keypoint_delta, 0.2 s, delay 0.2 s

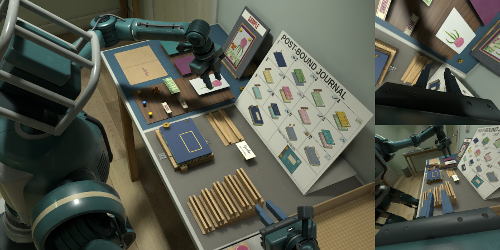R 181 838 558, -37 30 88, 92 -4 40, 18. L 89 900 1090, 26 96 12, 65 -27 71, 34. Base. Camera 1021, 0 71 70, 100 0 0

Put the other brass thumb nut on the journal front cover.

R500500500 L533515532485499522547491493
